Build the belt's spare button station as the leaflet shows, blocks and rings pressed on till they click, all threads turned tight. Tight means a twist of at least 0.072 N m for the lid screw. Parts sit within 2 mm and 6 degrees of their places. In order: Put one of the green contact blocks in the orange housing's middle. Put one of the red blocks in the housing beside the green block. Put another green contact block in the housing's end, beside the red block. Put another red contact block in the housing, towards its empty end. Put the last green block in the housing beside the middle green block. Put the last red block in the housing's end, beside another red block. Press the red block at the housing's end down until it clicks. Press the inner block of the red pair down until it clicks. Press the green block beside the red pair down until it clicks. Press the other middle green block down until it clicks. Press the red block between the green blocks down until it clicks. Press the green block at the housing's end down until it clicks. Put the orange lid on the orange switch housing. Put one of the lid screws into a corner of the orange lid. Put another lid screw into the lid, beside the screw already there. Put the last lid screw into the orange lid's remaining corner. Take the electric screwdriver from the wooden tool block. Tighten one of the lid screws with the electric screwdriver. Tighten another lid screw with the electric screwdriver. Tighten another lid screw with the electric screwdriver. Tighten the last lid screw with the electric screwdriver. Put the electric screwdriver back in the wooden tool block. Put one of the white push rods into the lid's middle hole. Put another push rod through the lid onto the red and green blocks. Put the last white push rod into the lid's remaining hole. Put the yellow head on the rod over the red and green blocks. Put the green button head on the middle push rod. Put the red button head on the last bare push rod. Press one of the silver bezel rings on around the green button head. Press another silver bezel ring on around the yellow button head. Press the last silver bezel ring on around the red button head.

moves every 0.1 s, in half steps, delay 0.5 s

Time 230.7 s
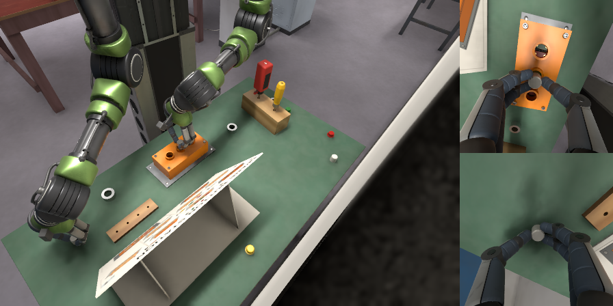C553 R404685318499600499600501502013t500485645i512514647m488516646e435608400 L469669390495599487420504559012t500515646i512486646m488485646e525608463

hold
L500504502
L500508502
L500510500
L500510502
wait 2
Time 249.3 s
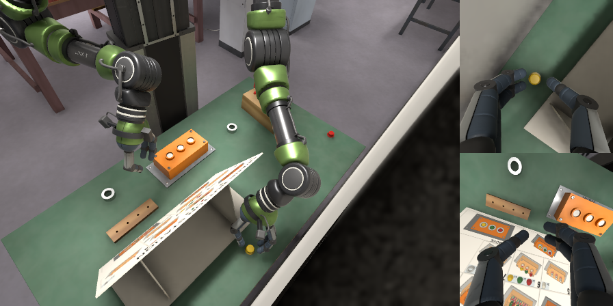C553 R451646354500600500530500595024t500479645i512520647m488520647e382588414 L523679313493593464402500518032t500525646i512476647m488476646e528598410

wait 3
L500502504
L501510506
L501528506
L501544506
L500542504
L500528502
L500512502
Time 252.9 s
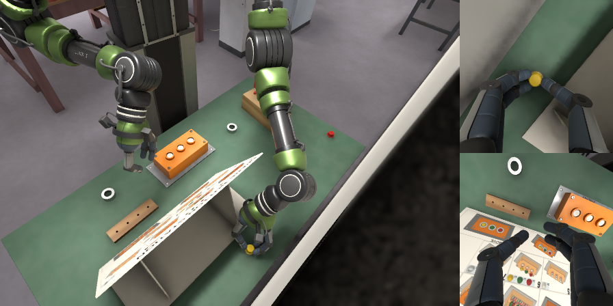C553 R451646354500600500530500595024t500479645i512520647m488520647e382588414 L523683313493593464402500518014t500516645i512484646m488485645e529597408

L539480556498502504500
L541482560498502504500
L542476566498502504500
L540470570498502504500
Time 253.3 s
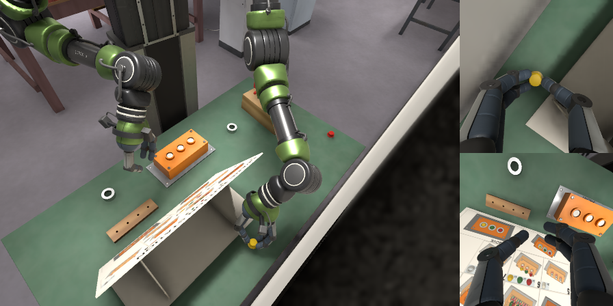C553 R451646354500600500530500595024t500479645i512520647m488520647e382588414 L526677317492593463402499518014t500516645i512484646m488485646e529600414

L538464572498502504500
L537462576496504504500
L531458593496504502500t500498499i500504499m500502499
L519456615496506502500t500497499
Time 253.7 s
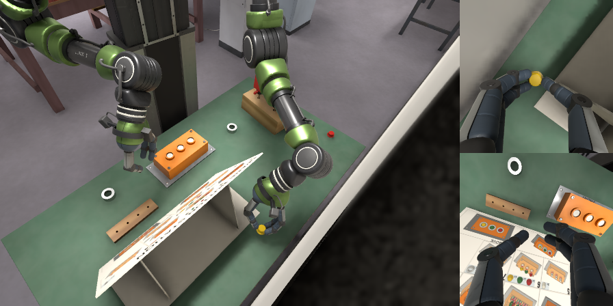C553 R451646354500600500530500595024t500479645i512520647m488520647e382588414 L533673328490592462402497519014t500516645i512484646m488485646e529604424

L492460626496506500500i500505499
L460466623494508499500t500496499
L419478616493510495500
L385486606495512491500i500505498
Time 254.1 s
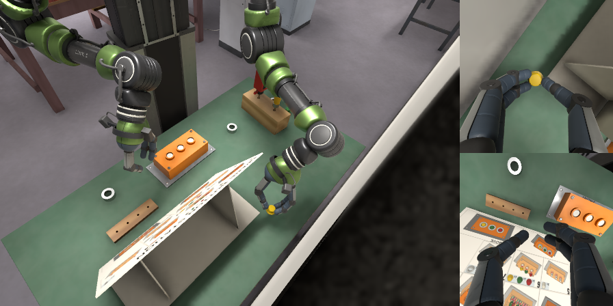C553 R451646354500600500530500595024t500479645i512520647m488520647e382588414 L539666342487591461402495522014t500516645i512484646m488485646e528607435

L361490586503514490500m500502500
L351490567509518491500
L348492548516522496500
L347498538516526502500
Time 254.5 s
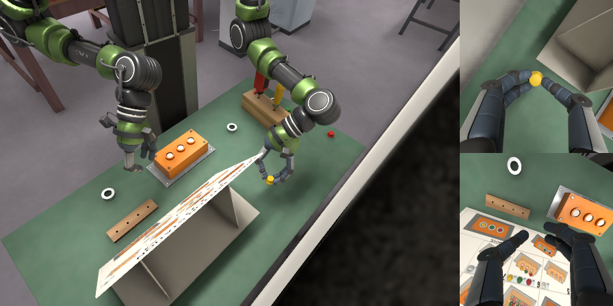C553 R451646354500600500530500595024t500479645i512520647m488520647e382588414 L534661360486590458403497526013t500516645i512484647m488485646e519609455

L347508532511522505500
L344518530502516504500
L343522532498512502500
L343522532498510500500
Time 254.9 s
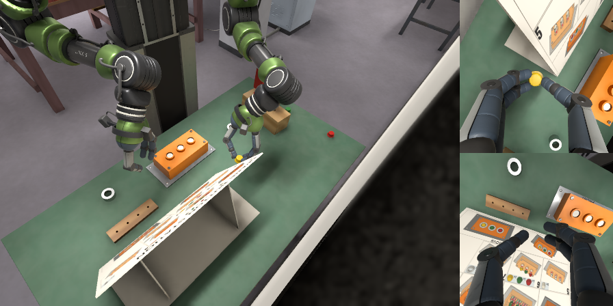C553 R451646355500600500530500595024t500479645i512520647m488520647e382588414 L509659373488592463406502535013t500516645i512484646m488486646e516607472

L361520530498510500500
L388520523498508502500
L435526511
L474530503
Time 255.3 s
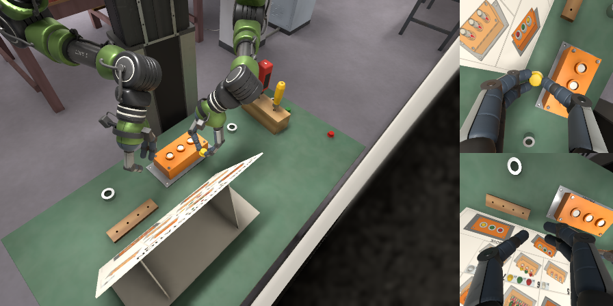C553 R451646354500600500530500595024t500479645i512520647m488520647e382588414 L482662379484593468411500545013t500516645i512484646m488486646e524607473

hold
L502512500t500498500m500500499
hold
Lt500497499
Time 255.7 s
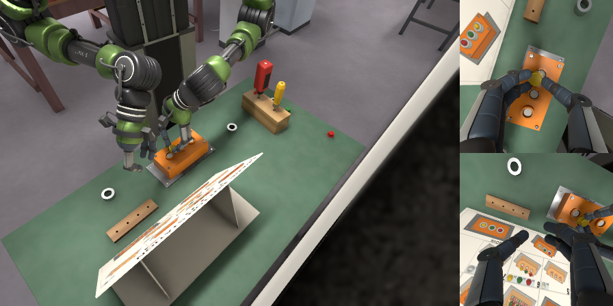C553 R451646354500600500530500595024t500479645i512520647m488520647e382588414 L462665383483593468413501549013t500516645i512484646m488486646e528607468

Li500504499m500500501
hold
Lm500501500
Lt500498500i500504499
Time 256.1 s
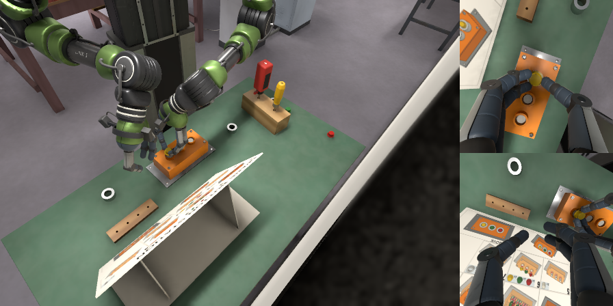C553 R451646354500600500530500595024t500479645i512520647m488520647e382588414 L462668383482593468413500549014t500516645i512484646m488486646e528607468

hold
hold
hold
Lt500496499i500505499m500501500
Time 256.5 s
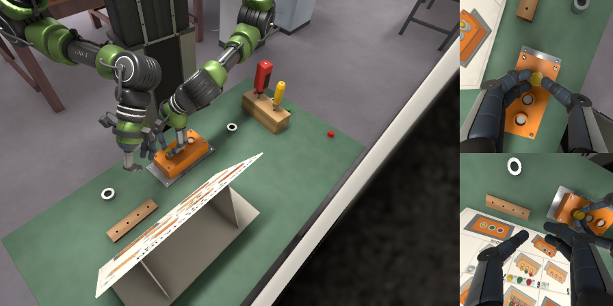C553 R451646354500600500530500595024t500479645i512520647m488520647e382588414 L462668383482593468413500549013t500516645i512484647m488485646e527607468

L502502500t500496498
Li500505498
hold
hold
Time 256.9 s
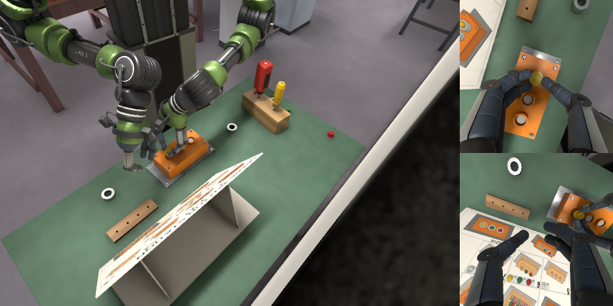C553 R451646354500600500530500595024t500479645i512520647m488520647e382588414 L462668383482593468413500549014t500516646i512484647m488486646e527607468

hold
L500500500500500496500
L500502500499500492500
L498502502499500488500
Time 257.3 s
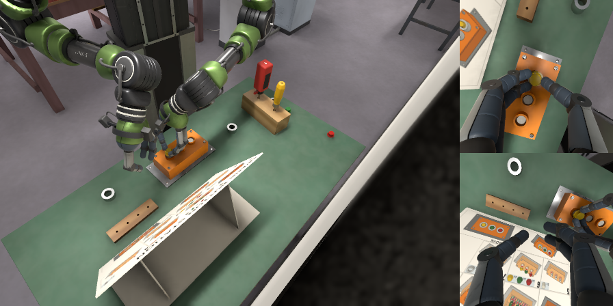C553 R451646354500600500530500595024t500479645i512520647m488520647e382588414 L462668383482593468413500549013t500515645i512484647m488486646e527607468

L498504502498500486500
L498506502499500488500
L498508500499500492500
L500510500
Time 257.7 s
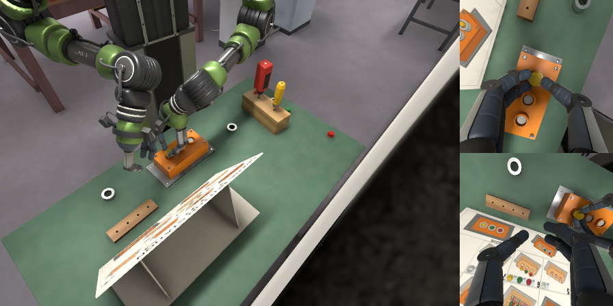C553 R451646354500600500530500595024t500479645i512520647m488520647e382588414 L462669382483593468413502549013t500515645i512484647m488486646e527607467

L500510502
hold
hold
hold
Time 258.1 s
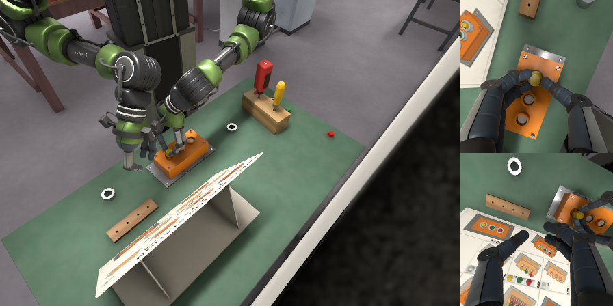C553 R451646354500600500530500595024t500479645i512520647m488520647e382588414 L462670383490594467413508549013t500515645i512484647m488486646e527608466

Lt500496499i500506498
Lt500495499i500507498m500502500
hold
hold
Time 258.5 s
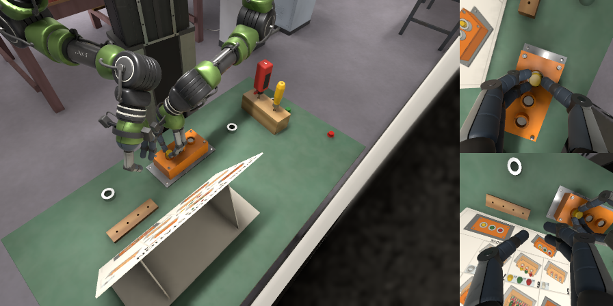C553 R451646354500600500530500595024t500479645i512520647m488520647e382588414 L462671383490594467413509549013t500515645i512484647m488485646e527608465

Lt500498499i500504499m500501500
Lt500501500i500501500m500500499
Lt500502500i500499500m500498500
Lt500503500i500497500m500497500
Lt500503500i500496500m500496500
hold
Li500499500m500497500
Lt500501500
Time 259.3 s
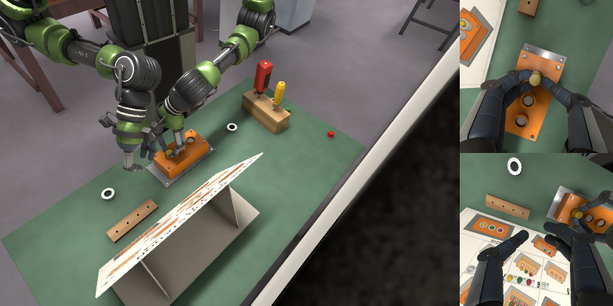C553 R451646354500600500530500595024t500479645i512520647m488520647e382588414 L462671383490594467413509549015t500516645i512483647m488485646e527608465

L500492500t500502500
L500480500
L504466500t500505500i500496499m500495500
L514454502500496500500
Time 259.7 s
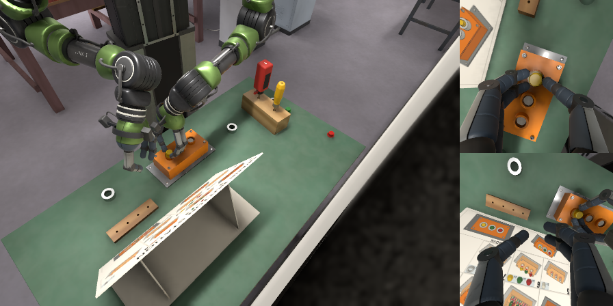C553 R451646354500600500530500595024t500479645i512520647m488520647e382588414 L462671383490594467413508549021t500519645i512480647m488481646e527608466

L545458505502486502500i500496500
L587478508504472504500
L630492511505460507500
L657492514505450507500
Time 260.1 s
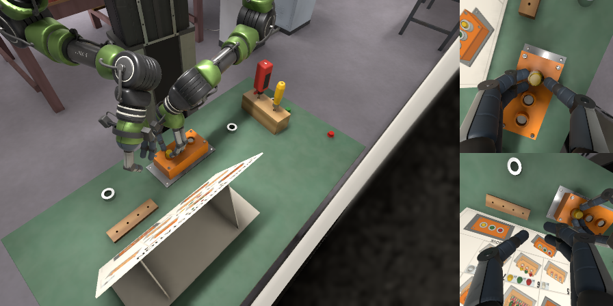C553 R451646354500600500530500595024t500479645i512520647m488520647e382588414 L462668383490594467413508549024t500521645i512480647m488480647e528608466

L667488515505442509500
L667486515507438507500
L663488516509436507500
L661488514511434507500
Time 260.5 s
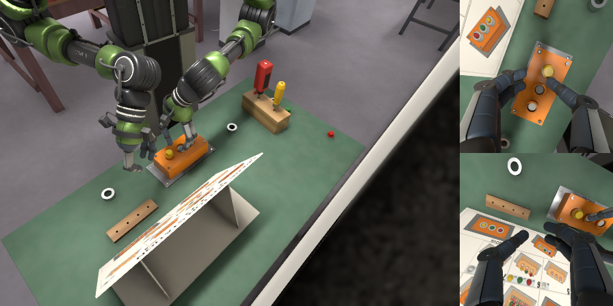C553 R451646354500600500530500595024t500479645i512520647m488520647e382588414 L478663384493594468406504534031t500525645i512476647m488476647e529606474

L663490514513432509500
L663490514513430509500
L665490513515430508500
L667490513515430506500
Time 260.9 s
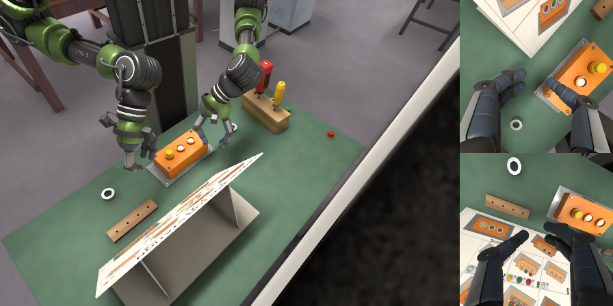C553 R451646355500600500530500595024t500479645i512520647m488520647e382588414 L506661387498596471400498498031t500525645i512476647m488476647e518602488

L667490515517432508500
L667490515517434508500
L667490515517434508500
L667490515517432506500
